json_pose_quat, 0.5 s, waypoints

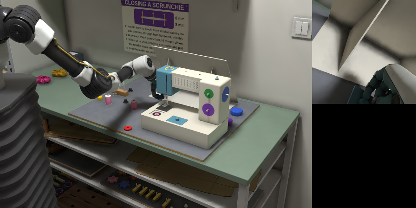R 475 -592 861, 0 0 -100, 65 -76 0, 3, tips 17 33 106, 18 59 108, 7 44 72, -10 41 63, -21 39 57. Base. Camera -1115 -733 1570, 90 9 -42, 9 -100 -2
{"arm": {"position": [0.475, -0.592, 0.861], "rotation": [0.001, -0.937, -0.349, -0.002], "gripper": 0.003, "thumb": [0.017, 0.033, 0.106], "index": [0.018, 0.059, 0.108], "middle": [0.007, 0.044, 0.072], "ring": [-0.010, 0.041, 0.063], "little": [-0.021, 0.039, 0.057]}, "base": [0.000, 0.000, 0.000]}

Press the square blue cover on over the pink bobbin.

{"arm": {"position": [0.479, -0.591, 0.869], "gripper": 0.002, "thumb": [0.017, 0.034, 0.106], "index": [0.018, 0.057, 0.107]}}
